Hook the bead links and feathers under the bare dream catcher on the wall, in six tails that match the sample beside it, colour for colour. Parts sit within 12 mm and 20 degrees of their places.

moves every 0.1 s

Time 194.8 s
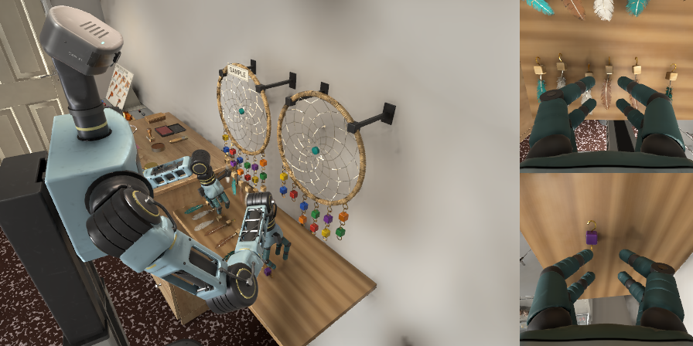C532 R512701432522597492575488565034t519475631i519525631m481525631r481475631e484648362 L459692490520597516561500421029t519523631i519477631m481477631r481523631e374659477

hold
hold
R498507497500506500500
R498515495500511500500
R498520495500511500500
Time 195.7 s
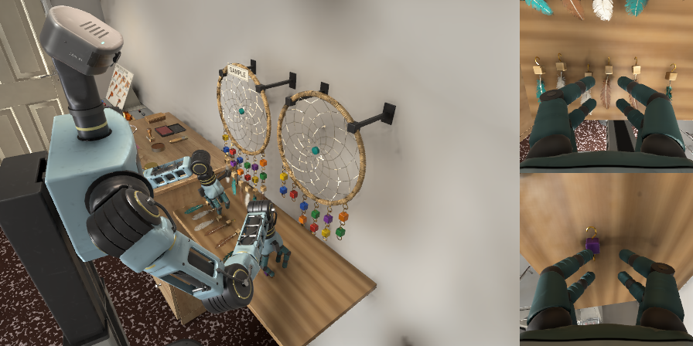C532 R511710431521597489582489557034t519475631i519525631m481525631r481475631e481649363 L460692490520597516561500421029t519523631i519477631m481477631r481523631e374659477

R495507496
R493508494499500501500
R491509493498500503500 L500500500
R488509491496500505500t500495502 L500500500
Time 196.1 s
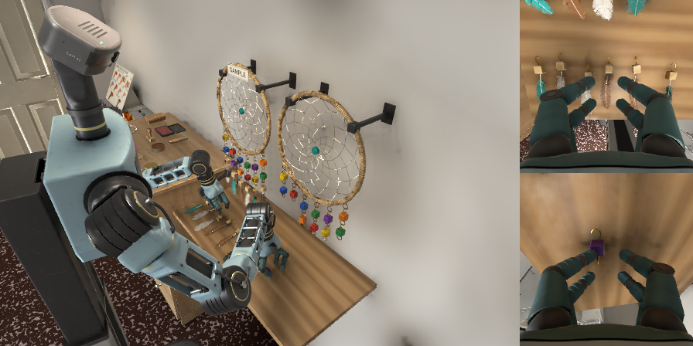C532 R509710430519597489582490557029t518479629i519525631m481525631r481475631e481650362 L459692490521597516561500421029t519523631i519477631m481477631r481523631e374659477

R487510491496500505500t500494502e500501499
R488508492496500505500t500497501
R490506492496500505500t500499500
R492504494t500501500
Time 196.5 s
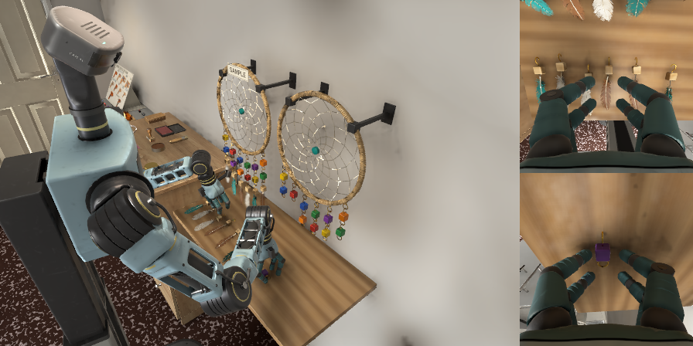C532 R506714427514598485582497557035t519473631i519525631m481525631r481475631e480650362 L460693490520597516561500421029t519523631i519477631m481477631r481523631e374659477

hold
hold
Rt500506500i500494500m500494500r500506500
Rt500504499i500496499m500496499r500504499
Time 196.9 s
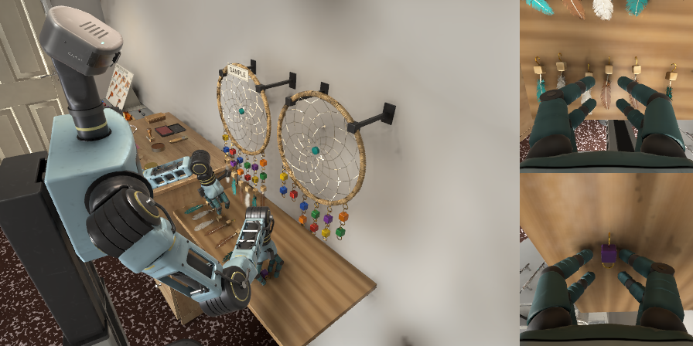C532 R504715426512598483582500557032t519475631i519524631m481524631r481476631e480650362 L459693490520597516561500421029t519523631i519477631m481477631r481523631e374659477

Rt500512496i500482494m500482494r500519494
R499500499t500505500i500496500m500495500r500505500
Ri500498501
Rt500496502i500505503m500501503r500499503
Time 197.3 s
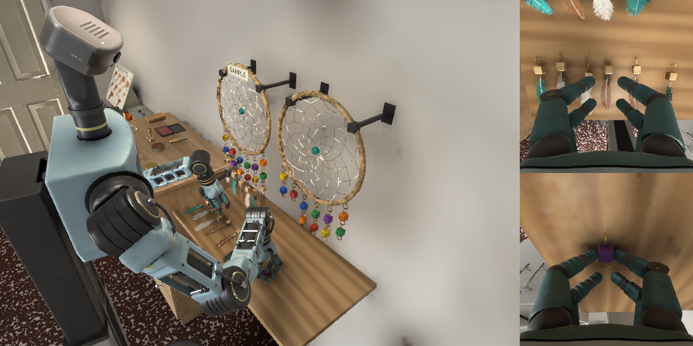C532 R504715426512598483582500557018t519482630i519516629m481514629r481486629e480650362 L459693490520597516561500421029t519523631i519477631m481477631r481523631e374659477

Rt500506498i500489497m500491497r500510497
Rt500519491i500471486m500472486r500528486
Rt500528485i500460474m500463475r500537474
Rt500524488i500466479m500473482r500527482
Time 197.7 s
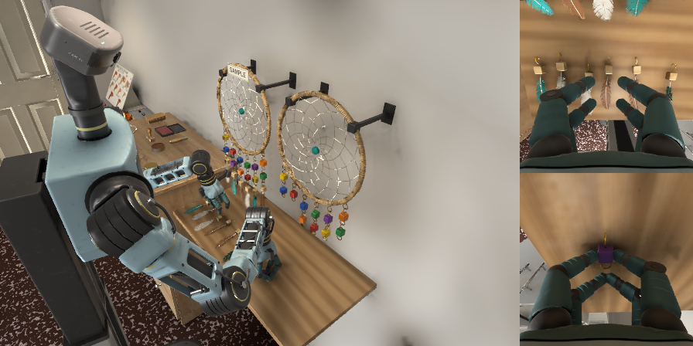C532 R504715426512598483582500557013t519485629i519514630m481505627r481495627e480650362 L459693490520597516561500421029t519523631i519477631m481477631r481523631e374659477

Rt500522490i500468481m500477485r500523485
Rt500520491i500469482m500479487r500521487
Ri500470483m500480488r500520488
Rt500519492i500471484m500481488
Rt500518492m500481489r500519488
Ri500472485m500482490r500518489
Rt500518493i500473486
Rt500517493m500483490r500517490
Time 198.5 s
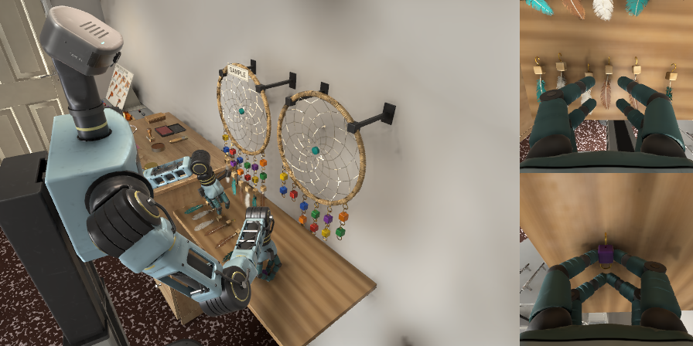C532 R504715426512598483582500557013t519485630i519514630m481506627r481495627e480650362 L459693490520597516561500421029t519523631i519477631m481477631r481523631e374659477

Ri500474486
Rt500516493i500474487m500484491r500516491
Rt500516494i500475488m500485492r500515492
R500500499i500476488
Rt500515494m500486492r500514492
Ri500477488
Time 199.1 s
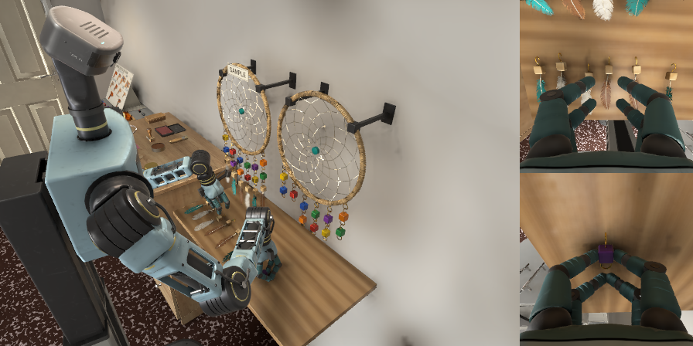C532 R505715426512598483582500557014t519485630i519515630m481506627r481495627e480650362 L459693490520597516561500421029t519523631i519477631m481477631r481523631e374659477

R500499499t500514494i500478489m500487493r500513493
Rt500513495i500478490m500488494r500512494
Ri500479490
hold
R499493500501502499500
R500480500503504497500m500489494r500511494
R501469502508510493500t500512495
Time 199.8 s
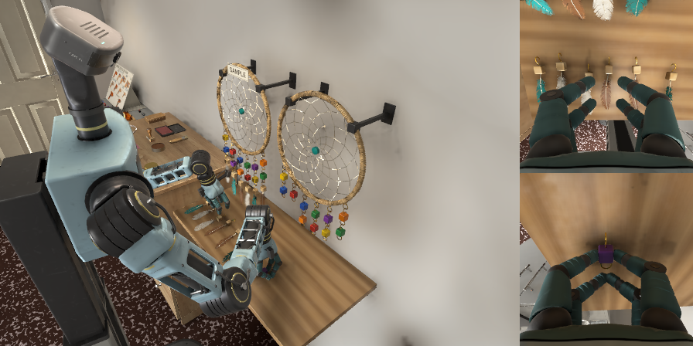C532 R505711427513598485584497555014t519485630i519515630m481506627r481495628e480650361 L459693490520597516561500421029t519523631i519477631m481477631r481523631e374659477

R502462505514518487500i500480491
R502461508521526482500m500489495
R503461511527532480500
R504462512532535480500
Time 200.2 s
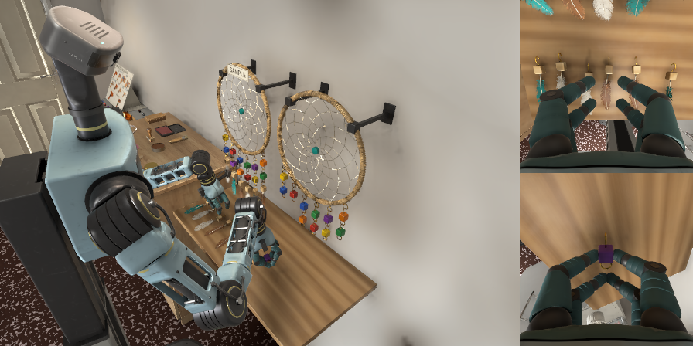C532 R506700429526596499592475531014t519484630i519515630m481506628r481495628e478652354 L459693490520597516561500421029t519523631i519477631m481477631r481523631e374659477

R505463514536535481500
R506464516540535483500
R507465518542533485500
R507466519545531488500e472511485
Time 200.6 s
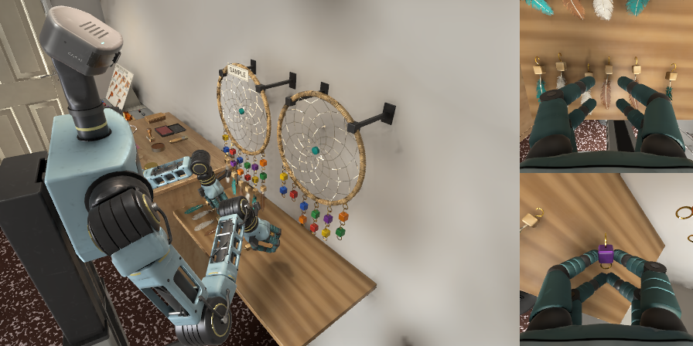C532 R508689435548585523587456480014t519484630i519515630m481506628r481495628e471656348 L459693490520597516561500421029t519523631i519477631m481477631r481523631e374659477

R508465520547529491500t500512496m500490495r500510495e471510488
R509466522548526493500e470509492
R510466523548523495500e469509497
R511469522544519496500e472508502
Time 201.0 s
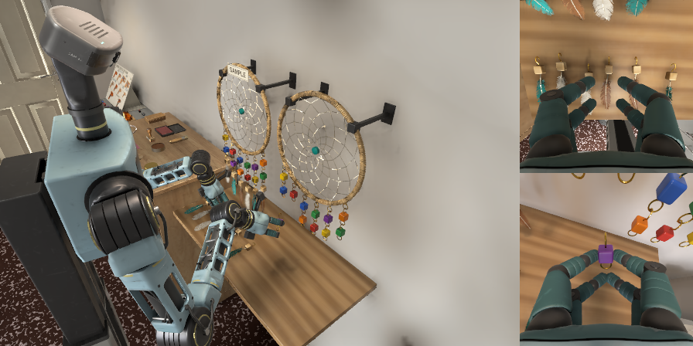C532 R512676444566559546569477431014t519484630i519515630m481506628r481495628e461659345 L459692490520597516561500421029t519523631i519477631m481477631r481523631e374659477

R512474520538514498500t500511496i500482492m500491495r500509495
R511481516528509499500
R509489511517504499500m500492496r500508496
R505495506508502499500
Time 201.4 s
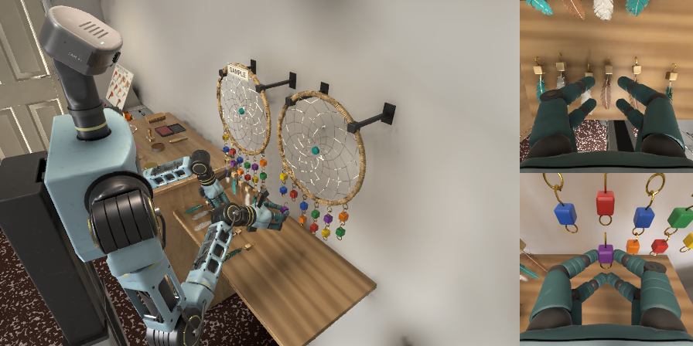C532 R516670449571544554561498421014t519484630i519515630m481506628r481494628e455661347 L459693490520597516561500421029t519523631i519477631m481477631r481523631e374659477

hold
hold
hold
R504499503
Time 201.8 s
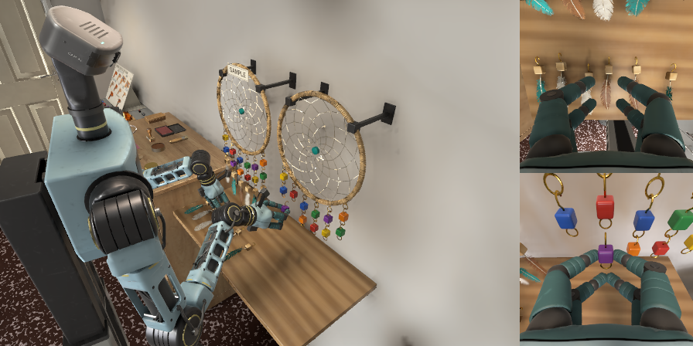C532 R516669450572542555561500421014t519484630i519515630m481506628r481494628e455661347 L459693490521597516561500421029t519523631i519477631m481477631r481523631e374659477

R508499506
R511499508
R511499508
R511499507
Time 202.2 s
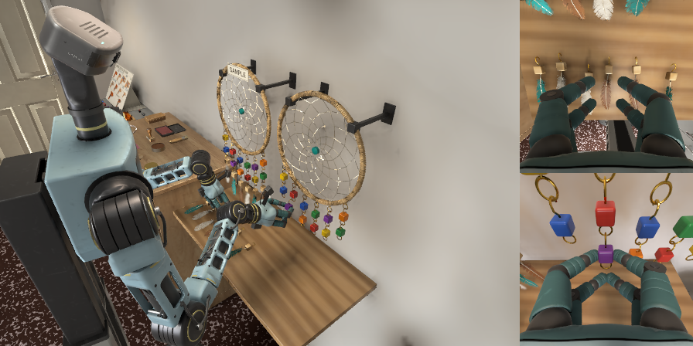C532 R520669453572542555561500421014t519484630i519515630m481506628r481494628e457661350 L459693490520597516561500421029t519523631i519477631m481477631r481523631e374659477

R509500506
R506502504
R503503502
R501506501
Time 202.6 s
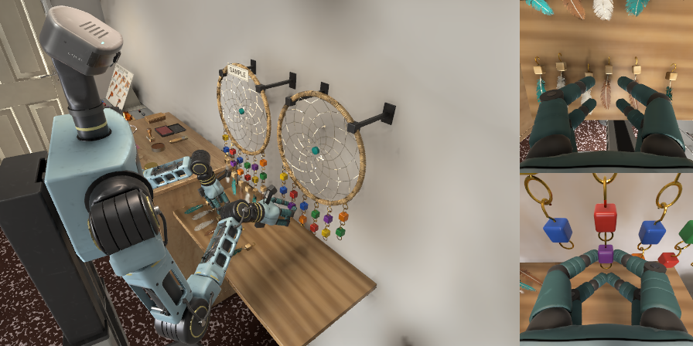C532 R522670454572542555561500421014t519484630i519515630m481506628r481494628e458661353 L459693490520597516561500421029t519523631i519477631m481477631r481523631e374659477

R500507500
R499507499
R499506499
R499504499e503499498
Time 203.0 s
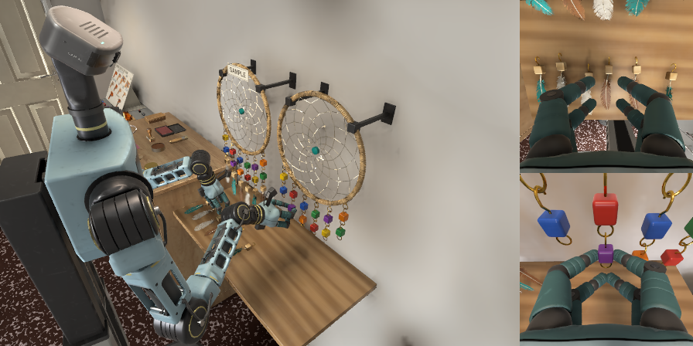C532 R522672454572542555561500421014t519484630i519515630m481506628r481494628e458661353 L459693490521597516561500421029t519523631i519477631m481477631r481523631e374659477

Re503499498
hold
hold
R499500499t500508497i500486494m500494497r500507497
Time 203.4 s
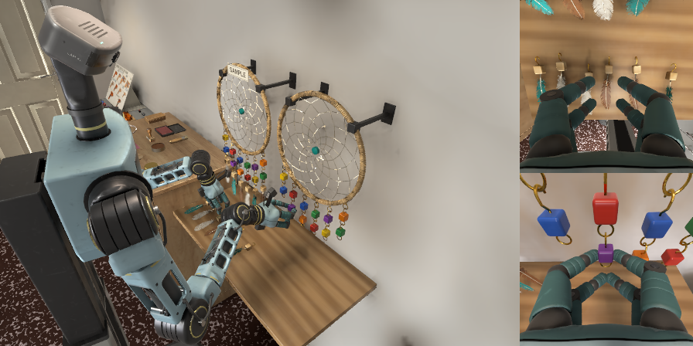C532 R522672454572542555561500421014t519484630i519515630m481506628r481494628e458661352 L459693490520597516561500421029t519523631i519477631m481477631r481523631e374659477

R499499499500500500500t500503499i500495498m500498499r500502499
Rt500499500i500501500m500501500r500499500
R499499499t500497500i500503500m500503500r500497500
R498499498t500495500i500505500m500505500r500495500
